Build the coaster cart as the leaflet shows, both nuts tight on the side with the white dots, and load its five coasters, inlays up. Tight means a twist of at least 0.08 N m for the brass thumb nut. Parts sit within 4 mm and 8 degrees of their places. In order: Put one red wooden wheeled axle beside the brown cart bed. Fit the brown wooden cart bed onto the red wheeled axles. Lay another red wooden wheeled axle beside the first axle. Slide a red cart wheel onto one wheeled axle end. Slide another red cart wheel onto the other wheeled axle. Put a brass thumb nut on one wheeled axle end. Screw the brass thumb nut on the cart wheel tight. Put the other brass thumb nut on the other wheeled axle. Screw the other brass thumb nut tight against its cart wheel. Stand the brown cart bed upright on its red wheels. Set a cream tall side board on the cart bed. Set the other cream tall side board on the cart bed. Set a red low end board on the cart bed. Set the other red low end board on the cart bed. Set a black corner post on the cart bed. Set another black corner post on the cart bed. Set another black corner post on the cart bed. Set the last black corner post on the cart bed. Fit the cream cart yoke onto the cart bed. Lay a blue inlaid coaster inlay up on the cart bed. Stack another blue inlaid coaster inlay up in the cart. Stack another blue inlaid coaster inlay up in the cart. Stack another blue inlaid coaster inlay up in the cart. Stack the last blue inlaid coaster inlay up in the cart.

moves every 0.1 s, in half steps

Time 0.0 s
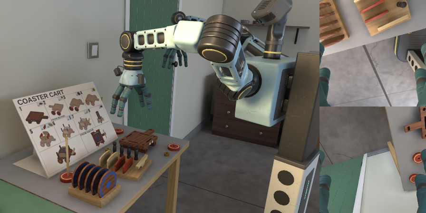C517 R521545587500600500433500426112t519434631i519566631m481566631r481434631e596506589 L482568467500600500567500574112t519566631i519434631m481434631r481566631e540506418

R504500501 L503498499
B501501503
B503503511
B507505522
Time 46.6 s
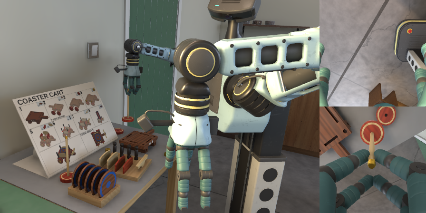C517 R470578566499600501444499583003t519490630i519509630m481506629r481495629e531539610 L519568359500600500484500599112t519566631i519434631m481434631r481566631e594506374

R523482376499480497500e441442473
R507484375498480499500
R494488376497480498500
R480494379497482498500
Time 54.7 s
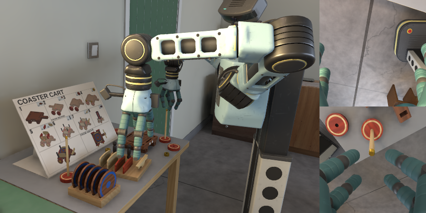C517 R517588555500600500443500582030t519477631i519523631m481523631r481477631e554520620 L493568399500600500518500598112t519566631i519434631m481434631r481566631e568506388

R502438501500526500500
R499446502500536500500
R496452502500544500500
R494458501500546500500
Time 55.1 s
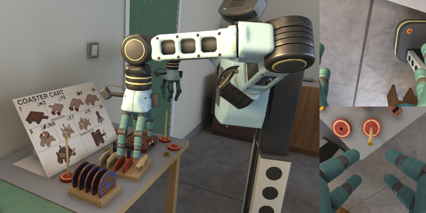C517 R516578555500600499459500591030t519477631i519523631m481523631r481477631e557516620 L493568399500600500518500598112t519566631i519434631m481434631r481566631e568506388

R494462501500548500500
R492464502500546500500
R489466502500546500500i500501500e501478488
R483470503500546500500
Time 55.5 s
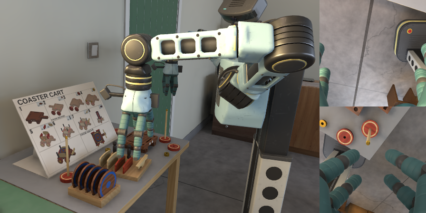C517 R515571555500600500486500599030t519477631i519523631m481523631r481477631e557514619 L493568399500600500518500598112t519566631i519434631m481434631r481566631e568506388

R479478503500548500500t500499500i500502500m500502500r500499500
R476486503500548500500
R473494504500548500500t500498500m500502500r500498500
R473504504500546500500
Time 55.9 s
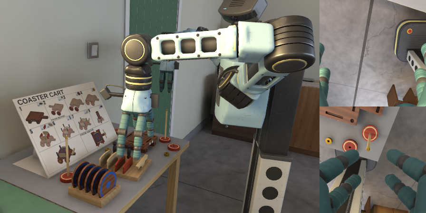C517 R511569555500600500512500599032t519476631i519524631m481524631r481476631e556511617 L493568399500600500518500598112t519566631i519434631m481434631r481566631e568506388

R473510504500546500500t500498500i500502500m500502500r500498500
R474516502500546500500m500501500
R474520502502546501500t500498500m500502500r500498500e486492488
R476524503502546501500t500499500e487492487
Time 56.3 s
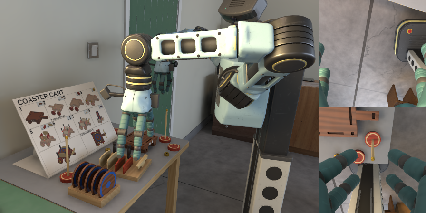C517 R506571555501600500539500592036t519474631i519526631m481526631r481474631e553510615 L493568399500600500518500598112t519566631i519434631m481434631r481566631e568506388

R479528503499546502500t500498500i500502500m500502500r500498500
R481530504499548502500t500499500
R482530502499548502500t500498500i500502500m500502500r500498500
R482532502502546501500t500499500
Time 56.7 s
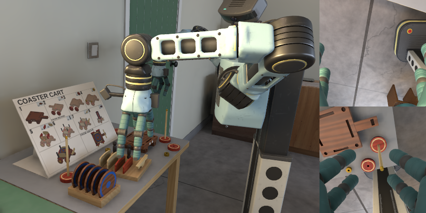C517 R501576556500600500566500575039t519472631i519528631m481528631r481472631e551510613 L493568399500600500518500598112t519566631i519434631m481434631r481566631e568506388

R482534502500546500500t500498500i500502500m500502500r500498500
R484534502500546500500t500499500
R486536503499548502500t500498500i500502500m500502500r500498500
R488536504501546503500e485500490
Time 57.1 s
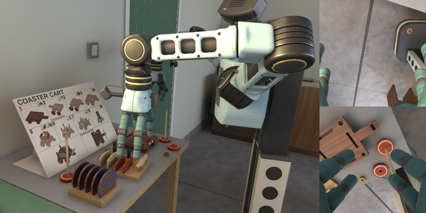C517 R498581556501600500582499557042t519471631i519529631m481529631r481471631e548511612 L493568399500600500518500598112t519566631i519434631m481434631r481566631e568506388

R489538502499546502500t500498500i500502500m500502500r500498500e485500490
R491538503500546500500
R492540502500548500500i500502500m500502500r500498500
R492540502500548500500t500499500
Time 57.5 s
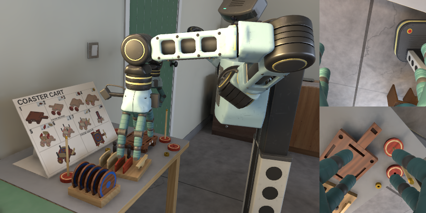C517 R496589556501600500596499528046t519469631i519531631m481531631r481469631e545511610 L493568399500600500518500598112t519566631i519434631m481434631r481566631e568506388

R493540503499546502500t500498500i500502500m500502500r500498500
R493540503499546502500
R494540501501546503500e484524499
R496540502500548500500
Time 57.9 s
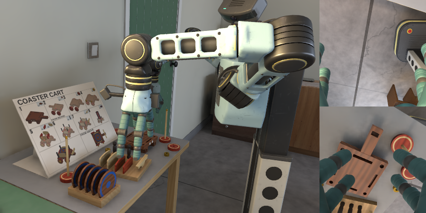C517 R494595556500600500600500504049t519467631i519532631m481532631r481468631e542514609 L493568399500600500518500598112t519566631i519434631m481434631r481566631e568506388

R497542501500546500500
R499542502500546500500
R499544502500544500500e486532503
R501544503499540502500e488536507
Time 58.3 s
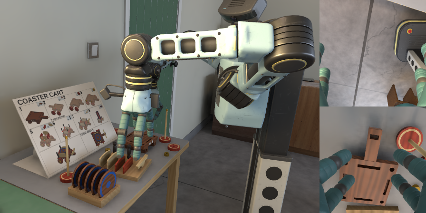C517 R493604556501600500596499472049t519467631i519532631m481533631r481467631e540518608 L493568399500600500518500598112t519566631i519434631m481434631r481566631e568506388

R501544503499532502500
R502532501
R503516499500508500500
hold
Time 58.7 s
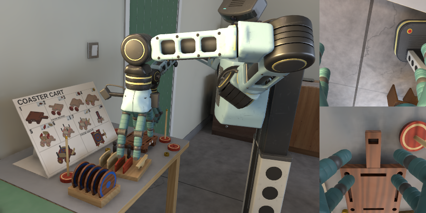C517 R493610556500600500591500459049t519467631i519532631m481533631r481467631e538522609 L493568399500600500518500598112t519566631i519434631m481434631r481566631e568506388

hold
hold
R503518502
R505538503e492526502
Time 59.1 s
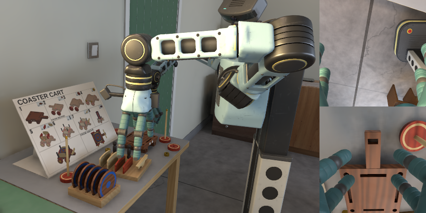C517 R493611556500600500591500459049t519467631i519532631m481533631r481467631e538522609 L493568399500600500518500598112t519566631i519434631m481434631r481566631e568506388

R505556503e489542505
R503560502e486546500
R503556502
R503546502
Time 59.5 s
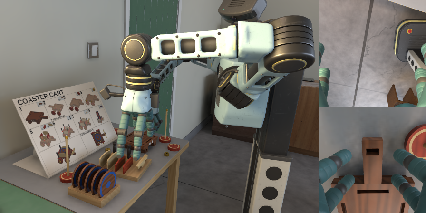C517 R493622556501600500591499459049t519467631i519533631m481533631r481467631e536529609 L493568399500600500518500598112t519566631i519434631m481434631r481566631e568506388

R503530502
R502516501
R502506501
hold
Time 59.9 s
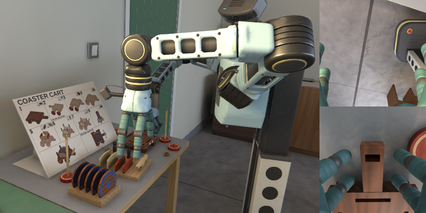C517 R493625556500600500591500459049t519467631i519533631m481533631r481467631e535531608 L493568399500600500518500598112t519566631i519434631m481434631r481566631e568506388

hold
Rt500506500i500494500m500494500r500506500
Rt500512500i500488500m500488500r500512500
Rt500512500m500488500r500512500
Rt500512500i500488500m500488500r500512500
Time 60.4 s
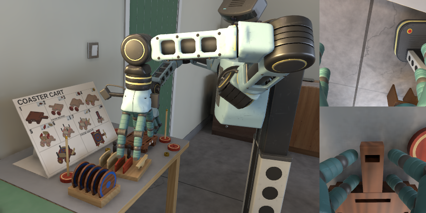C517 R494625556500600500591500459031t519477631i519524631m481524631r481476631e535531608 L493568399500600500518500598112t519566631i519434631m481434631r481566631e568506388

Rt500501500i500498500m500498500r500502500
Rt500508497i500489496m500488496r500511496
Rt500518492i500474488m500473487r500526488
Rt500528485i500461476m500460475r500539476
Ri500461475m500460474r500539475
hold
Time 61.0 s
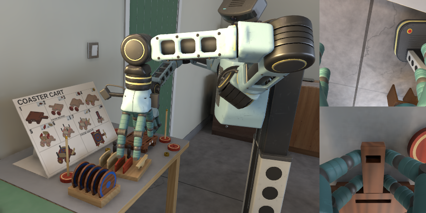C517 R494625556500600500591500459019t519483629i519518630m481518630r481483630e535531608 L493568399500600500518500598112t519566631i519434631m481434631r481566631e568506388

Rr500538476
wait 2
Le498518489
Le496548473
Le491580460
Le486592460
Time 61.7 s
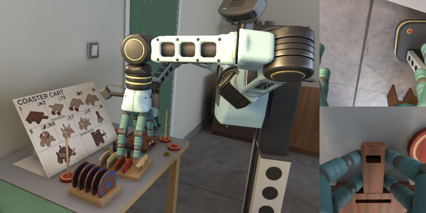C517 R494625556501600500591499459019t519483629i519518630m481518630r481483630e535531608 L493568399500600500518500598112t519566631i519434631m481434631r481566631e568513385

Le480592465
Le477586473
Le477576480
Le476568486
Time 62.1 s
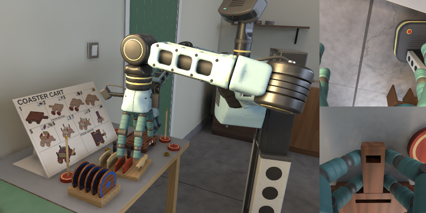C517 R494625556501600500591499459019t519483629i519518630m481518630r481483630e535531608 L493568399500600501518499598112t519566631i519434631m481434631r481566631e566527379

Le478560490
Le480548494
Le479542496
Le481538497
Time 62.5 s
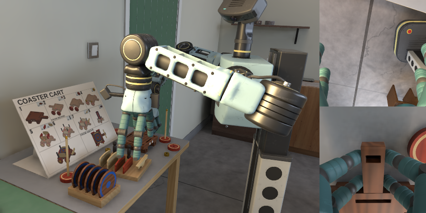C517 R494625556500600500591499459019t519483629i519518630m481518630r481483630e535531608 L493568399500600500518500598112t519566631i519434631m481434631r481566631e563536378

Re498502499 Le481538499
Le482532498
hold
hold
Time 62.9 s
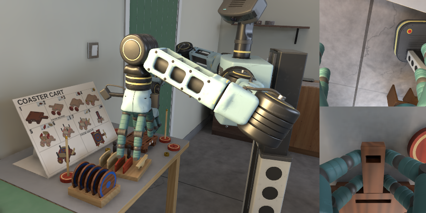C517 R494625556501600500591499459019t519483629i519518630m481518630r481483630e535532609 L493568399500600500518500598112t519566631i519434631m481434631r481566631e560542378

hold
Rt500525488
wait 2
R502482501 L482492519500494500500
R502464501 L462486539500486500500
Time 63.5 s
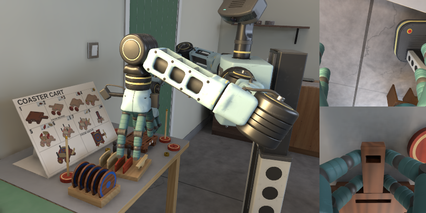C517 R494624556501600500591499459019t519483629i519518630m481518630r481483630e535531609 L492568400500600500517500599112t519566631i519434631m481434631r481566631e559542378

R502450501e509472504 L436490560500474500500
R501448503 L421500575499464502500t500495500i500505500m500505500r500495500
R503446507496504495500 L412510585499458502500
R507448512492510487500 L408516588499456502500t500490500i500510500m500510500r500490500
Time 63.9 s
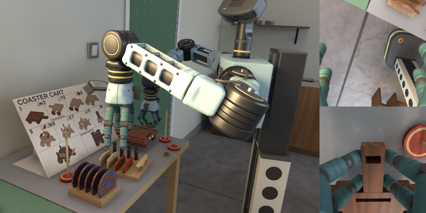C517 R493617557501600500591500459019t519483629i519518630m481518630r481483630e537527610 L481567409501600500502500600111t519563631i519436631m481436631r481564631e544539381

R508454517484516477500 L407518589501458503500t500494501i500504501m500504501r500496501e398484545
R509460523479520469500 L408520588501458503500t500492502i500512503m500512503r500488503e403484551
R509466526476522467500 L408522588501458503500t500497500i500504500m500504500r500496500e405484559
R510468528474522466500 L409526586499458502500t500491499i500509499m500509499r500491499
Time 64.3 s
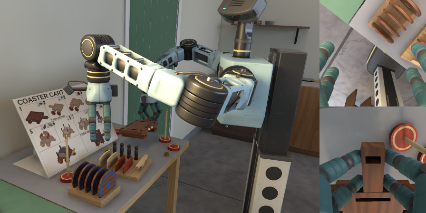C517 R495609560517598490584481450019t519483629i519518630m481518630r481482630e540527613 L462571426501600500473500596090t519554633i519447633m481447633r481553633e526537389

R511468531472524467500 L408526588499458504500i500506498m500506498r500494498
R512470532471524468500 L409528586499458504500t500491499i500508499m500508499r500492499
R514470533471524468500 L409528586499458504500t500489499i500510499m500510499r500490499
R514470533469522470500 L410532584501458503500t500488500i500511500m500511500r500489500
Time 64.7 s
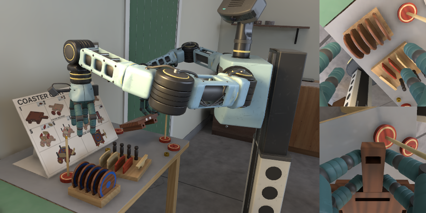C517 R497604564531591474572459444019t519483629i519518630m481517630r481482630e543531616 L448575439501600500453501588075t519545631i519454631m481454631r481546631e511536403

R516472534468524472500 L411534583501456503500t500488500i500512500m500512500r500488500
R516472534467524473500 L416536579499458504500t500488500i500512500m500512500r500488500
R516474534466524472500t500524488r500539474 L433536564499464504500t500488500i500512500m500512500r500488500
R516474534464522474500 L452534547499474504500t500495500i500512500m500512500r500488500
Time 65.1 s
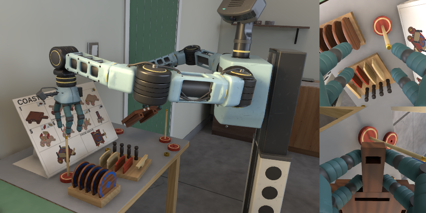C517 R499599570542576450552435445019t519483629i519518630m481517630r481482630e547535620 L431582454502600500430501572043t519528631i519469631m481469631r481531631e500537422

R518474534464522474500 L473522526t500495500i500505500m500505500r500495500
R518474534465522477500 Lt500499500i500503500m500503500r500497500
R518474534464524478500 Lt500492498i500510497m500510497r500490497
R517476533463524480500 Lt500499500i500502500m500502500r500498500
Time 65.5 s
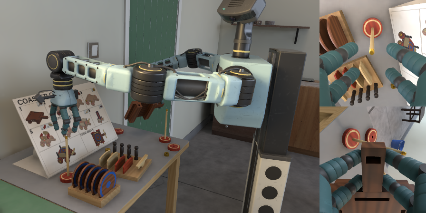C517 R502594576544557430534418454019t519483629i519518630m481517630r481482630e551539622 L427585457500600500426500567030t519523631i519476631m481476631r481524631e498538428

R518478534462524482500 Lt500495499i500509498m500509498r500491498
R518478534461522483500 Lt500503501i500497501m500497501r500502501
R518480534461522483500
R518480534460522485500 Lt500503501i500496501m500496501r500504501
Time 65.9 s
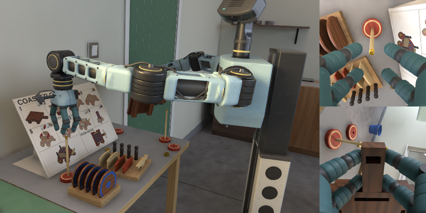C517 R504591581539537416520407468019t519483629i519518630m481517630r481482630e556544625 L427585457500600500426500567025t519521631i519480630m481480630r481520630e498538427

R519482532458524487500 L504500498
R519486529460524488500
R517494528461522491500
R517500526467518492500
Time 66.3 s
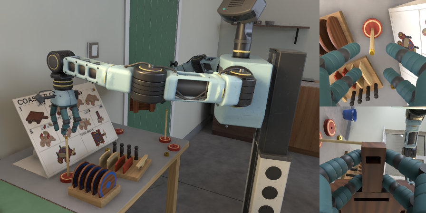C517 R507587587527510404507401492019t519483629i519518630m481517630r481481630e560548627 L427585457500600500426500567030t519523631i519477631m481477631r481523631e498538427

R511502517476512496500
hold
hold
hold
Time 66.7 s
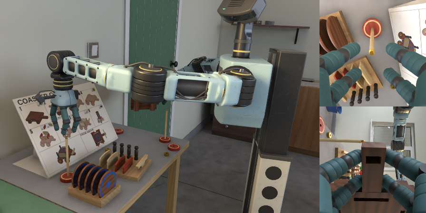C517 R508588590522500402504400501019t519483629i519518630m481517630r481481630e561550627 L427585457500600500426500567030t519523631i519477631m481477631r481523631e498538427

hold
R504498498
R505498496 L504498498
R506498494 L505498496
Rt500523489
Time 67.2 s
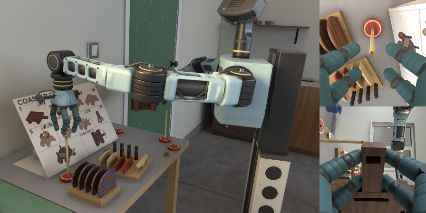C517 R508588589522500402504400501019t519483629i519518630m481517630r481481630e562550627 L427585457500600500426500567030t519523631i519477631m481477631r481523631e498538427

R503496495
L504498498
R502496497499500504500
hold
L508506503
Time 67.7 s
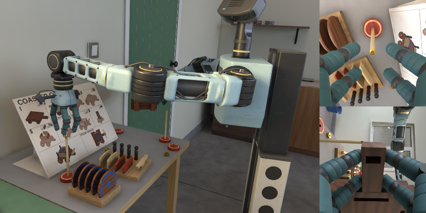C517 R508588589522500402505400501019t519483629i519518630m481517630r481481630e562550627 L427585457500600500426500567030t519523631i519477631m481477631r481523631e498538427

R501498498499500502500 L519528515
L526550522
L522562517
L515560510
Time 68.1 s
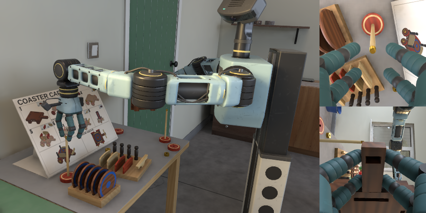C517 R508588589522499402505400502019t519483629i519518630m481517630r481481630e562550627 L431593461500600499426500567030t519523631i519477631m481477631r481523631e499541425

L508540503
R504496498 L506520499
hold
hold
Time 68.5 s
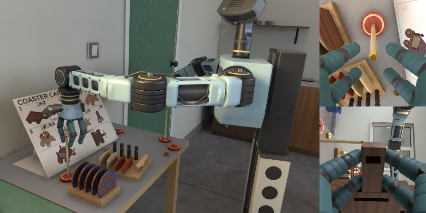C517 R508588589522499402505400502019t519483629i519518630m481517630r481481630e562550627 L431597461500600500426500567030t519523631i519477631m481477631r481523631e499543424

hold
Lt500495500i500505500m500505500r500495500
hold
Rt499523490r501540473 Lt500494500i500505500m500505500r500495500
Lt500494500i500505500m500505500r500495500
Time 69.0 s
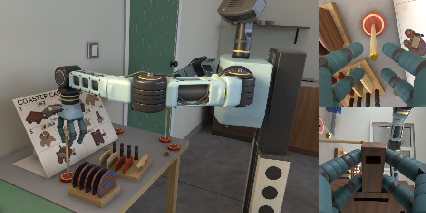C517 R508588589522499402505400502019t519483629i519518630m481517630r481481630e562550627 L431597461500600500426500567020t519518631i519482631m481482631r481518631e499543424

Lt500495500i500505500m500505500r500495500
Lt500494500i500505500m500505500r500495500
Lt500495500i500505500m500505500r500495500
Lt500497499i500503499m500503499r500497499
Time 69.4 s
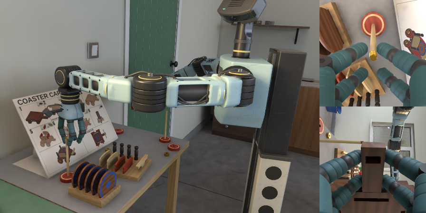C517 R508588589522499402505400502019t518483630i519518630m481517630r481481630e562550627 L431597461500600500426500567008t519511631i519487631m481487631r481513631e499543424

Lt500491496i500514494m500514494r500486494
Lt500489495i500516493m500516493r500484493
Lt500489495i500517492m500516493r500484493
Lt500489495i500517492m500513494r500487494
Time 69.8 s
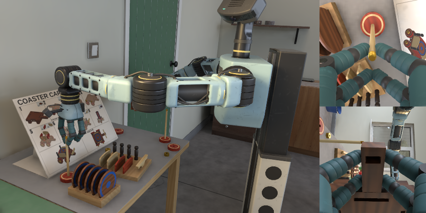C517 R508588589522499402505400502019t518483630i519518630m481517630r481481630e562550627 L431597461500600500426500567003t519509630i519490630m481494628r481506628e499543424

Lm500512494r500488494
Lt500491496i500515493m500511495r500489495
Li500514494m500510495r500490495
Lm500509495r500491495
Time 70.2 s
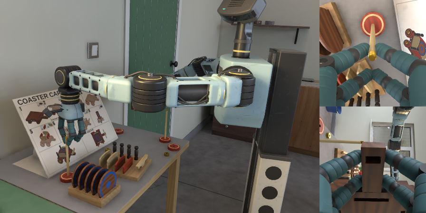C517 R508588589522499402505400502019t518483630i519518630m481517630r481481630e562550627 L431597461500600500426500567003t519509630i519490630m481494629r481506629e499543424

L503492499t500492497i500513495m500509496r500491496
L504476501m500508496r500492496
L509456508
L522434522500504500500t500493497i500512495m500507497r500493497
